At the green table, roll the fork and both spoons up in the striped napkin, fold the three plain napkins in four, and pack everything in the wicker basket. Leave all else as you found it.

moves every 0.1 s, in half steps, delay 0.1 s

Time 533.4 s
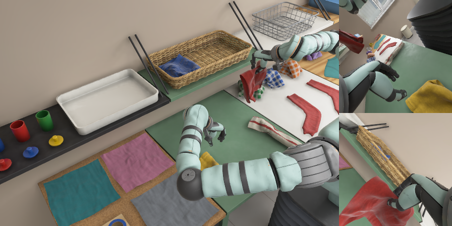C542 R576666498482596521437472572000t511527604i514540605m504539606e660647512 L536723454500600500416500445034t513484604i518437606m504437606e508680371

R505448503502504504500
R505446503503504502500e498478496
R504446505503504502500
R503446506503504502500
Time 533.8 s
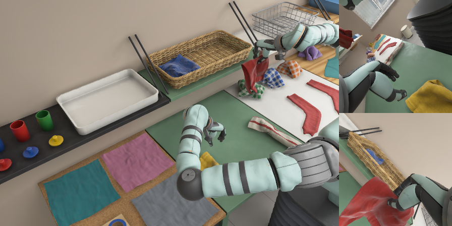C542 R576653499480595524440468573000t511527604i514540605m504539606e659639510 L536723454500600500416500445034t513484604i518437606m504437606e508680371

R503448506503504502500
R503448506504504505500
R503450506504504505500
R500452507503504502500
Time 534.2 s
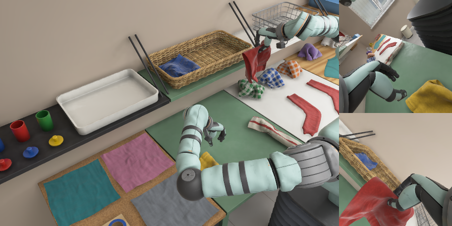C542 R576644500479594527443466574000t511527604i514540605m504539606e659634509 L536723454500600500416500445034t513484604i518437606m504437606e508680371

R499456509503504502500
R499460509503504502500
R498462511503504502500
R496464514e486500496
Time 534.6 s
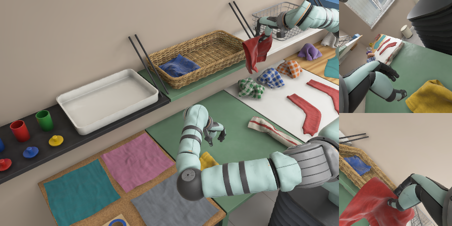C542 R576634503478593530445463575000t511527604i514540605m504539606e659629507 L536723454500600500416500445034t513484604i518437606m504437606e508680371

R492464518
R486466524
R480466530
R477470535
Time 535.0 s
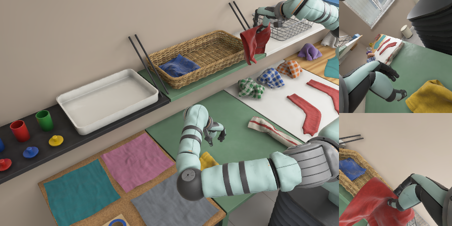C542 R573627507479593530446463576000t511527604i514540605m504539606e655628506 L536723454500600500416500445034t513484604i518437606m504437606e508680371

R476474537
R474480538501500503500
R475486536
R477492535
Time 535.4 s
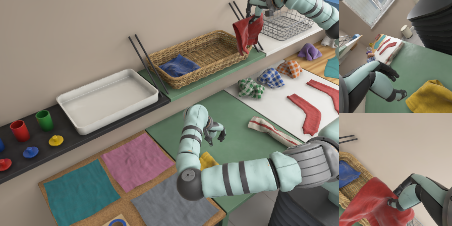C542 R566621517478593530446463576000t511527604i514540605m504539606e649629504 L536723454500600500416500445034t513484604i518437606m504437606e508680371

R479496536500500500500
R479498536
R477500535500500500500
R477502535498500499500
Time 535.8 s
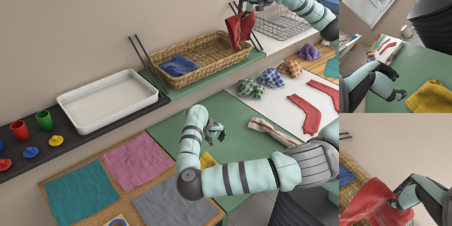C542 R560621525479593529446464576000t511527604i514540605m504539606e644630502 L536723454500600500416500445034t513484604i518437606m504437606e508680371

R479504532
R481506528
R489504519500500500500
R496502511
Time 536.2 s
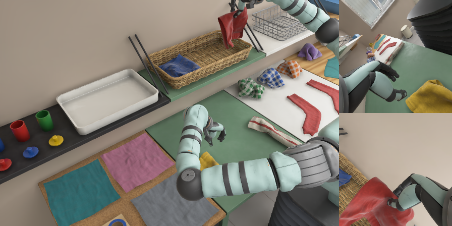C542 R555623532480594528446465576000t511527604i514540605m504539606e639630500 L536723454500600500416500445034t513484604i518437606m504437606e508680371

L503496499
R503498499
hold
hold
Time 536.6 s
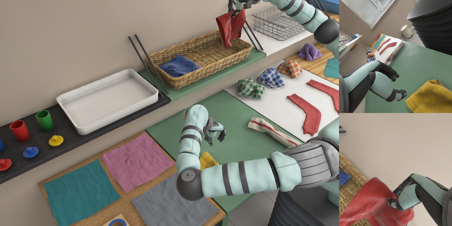C542 R554623533480594528446465576000t511527604i514540605m504539606e639630500 L536723454500600500416500445034t513484604i518437606m504437606e508680371

hold
hold
R507496500
hold
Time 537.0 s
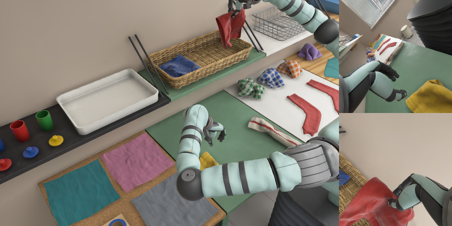C542 R554623533480594528446465576000t511527604i514540605m504539606e639630500 L536723454500600500416500445034t513484604i518437606m504437606e508680371

hold
hold
hold
R500498500
R498500503
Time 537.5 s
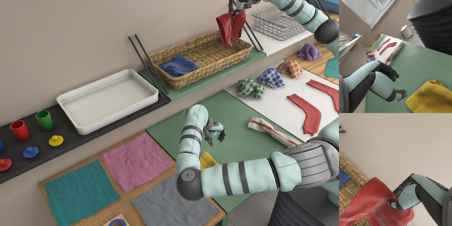C542 R554623533480594528446465576000t511527604i514540605m504539606e639630500 L536723454500600500416500445034t513484604i518437606m504437606e508680371

R493504508
R490508513500498500500
R489512512500496500500
R489516512499496502500
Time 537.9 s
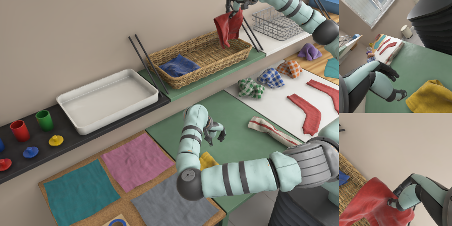C542 R551626536480594528444466576000t511527604i514540605m504539606e637631499 L536723454500600500416500445034t513484604i518437606m504437606e508680371

R492518509
R498518503500498500500
R503520499
R506522497
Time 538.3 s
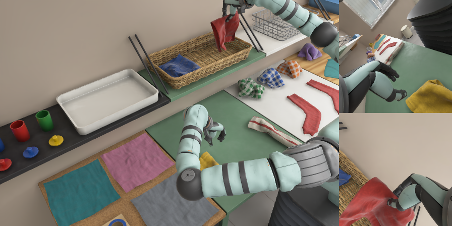C542 R549630537479594527443466575000t511527604i514540605m504539606e636633499 L536723454500600500416500445034t513484604i518437606m504437606e508680371

R506524497498500499500
R507524495
R508526493498500499500
R508524493
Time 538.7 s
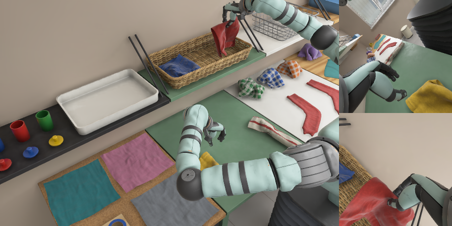C542 R550636537480594526443467575000t511527604i514540605m504539606e638637502 L536723454500600500416500445034t513484604i518437606m504437606e508680371

R508522491498500499500
R511520488
R511518488498500499500
R510516490
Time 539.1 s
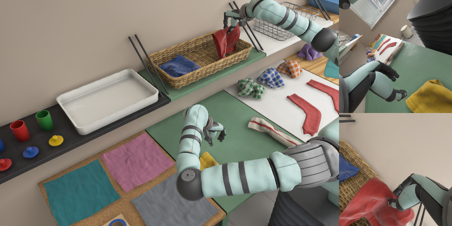C542 R552642534480595525443468575000t511527604i514540605m504539606e641641504 L536723454500600500416500445034t513484604i518437606m504437606e508680371

R507510492498500499500
R506504494
R505500496
hold
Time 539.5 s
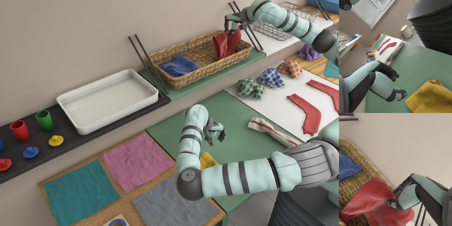C542 R552644533481595525443469576000t511527604i514540605m504539606e642643505 L536723454500600500416500445034t513484604i518437606m504437606e508680371

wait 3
R503498499
R501498503
R500500504502500501500
R499500506503500502500
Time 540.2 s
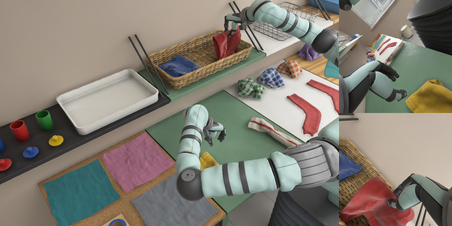C542 R552644534481595525443469576000t511527604i514540605m504539606e641643505 L536723454500600500416500445034t513484604i518437606m504437606e508680371

R498502508
R499502506501500503500
R499502506502500504500
R499500506
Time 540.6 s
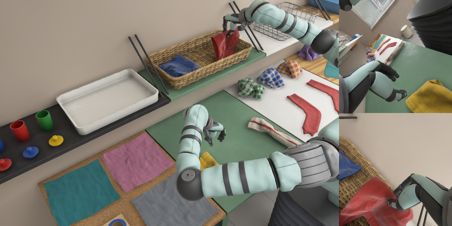C542 R551645536479594526443467575000t511527604i514540605m504539606e641644505 L536723454500600500416500445034t513484604i518437606m504437606e508680371

R499502506503500502500
R498502508
R498502508
R499502506502500501500
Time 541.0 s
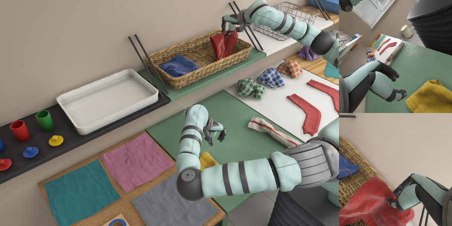C542 R549646538478594528443465574000t511527604i514540605m504539606e640644505 L536723454500600500416500445034t513484604i518437606m504437606e508680371

R499502506502500504500
R499502506502500504500
R499502506
R499502506502500501500
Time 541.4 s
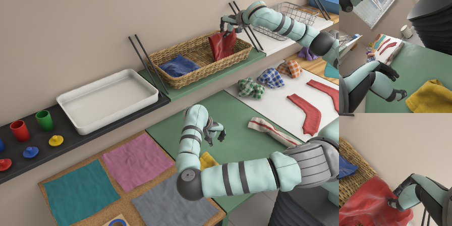C542 R548647539477593529444463574000t511527604i514540605m504539606e640645505 L536723454500600500416500445034t513484604i518437606m504437606e508680371

R499504506503500502500
R497504505
R499502506502500501500
R499502506503500502500
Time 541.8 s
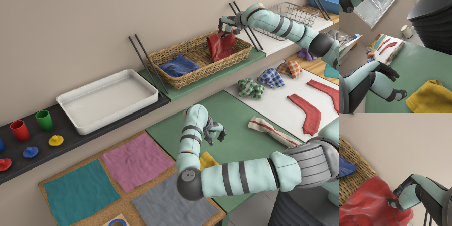C542 R547649541476592531444461573000t511527604i514540605m504539606e640646504 L536723454500600500416500445034t513484604i518437606m504437606e508680371

R498504503
R500504504501500503500
R499504506501500503500
R499504506503500502500
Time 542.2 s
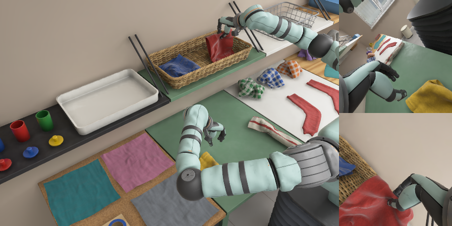C542 R546650543475591532445459573000t511527604i514540605m504539606e639647504 L536723454500600500416500445034t513484604i518437606m504437606e508680371

R499504506
R499504506
R500504504501500503500
R500504504502500504500
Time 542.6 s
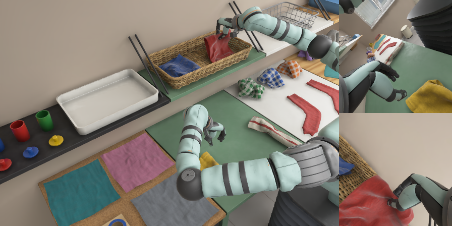C542 R545652544474591533445458572000t511527604i514540605m504539606e639648504 L536723454500600500416500445034t513484604i518437606m504437606e508680371

R499504506
R499504506502500501500
R500504504
R500506504503500502500
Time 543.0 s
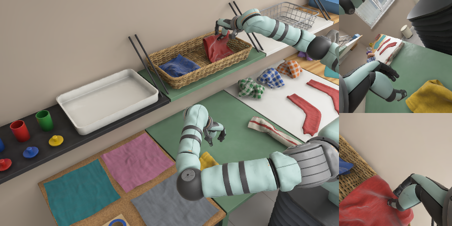C542 R543654546473590535446456572000t511527604i514540605m504539606e638649504 L536723454500600500416500445034t513484604i518437606m504437606e508680371

R500506504
R500504504
R500504504502500501500
R500504504503500502500
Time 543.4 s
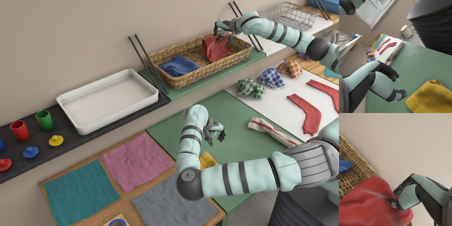C542 R543655547472589536446455571000t511527604i514540605m504539606e638650504 L536723454500600500416500445034t513484604i518437606m504437606e508680371

R500504504
R499506506501500503500
R499506506501500503500
R500504504
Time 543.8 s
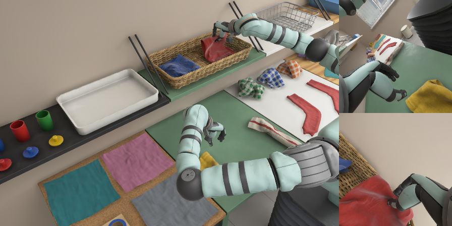C542 R542657549471588537446453570000t511527604i514540605m504539606e638651504 L536723454500600500416500445034t513484604i518437606m504437606e508680371

R500504504503500502500
R500506504
R500506504
R500504504502500501500
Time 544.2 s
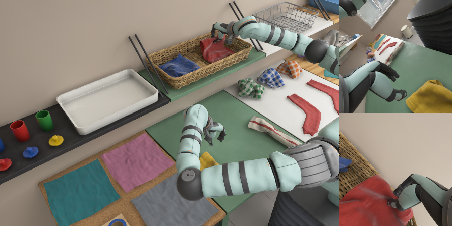C542 R540659550470587538447451569000t511527604i514540605m504539606e637653503 L536723454500600500416500445034t513484604i518437606m504437606e508680371

R500504504503500502500m500493496
R500506504
R500506504501500503500
R501506503501500503500t503518494
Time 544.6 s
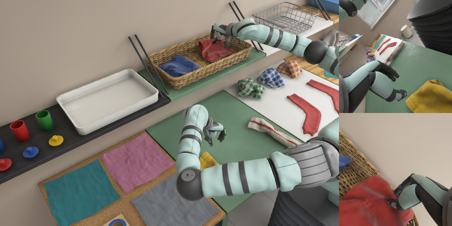C542 R539661552470587540447450569000t511527604i514540605m503539606e636654503 L536723454500600500416500445034t513484604i518437606m504437606e508680371

R501506503502500501500i502489495
R500506504503500502500
R500506504
R501506503
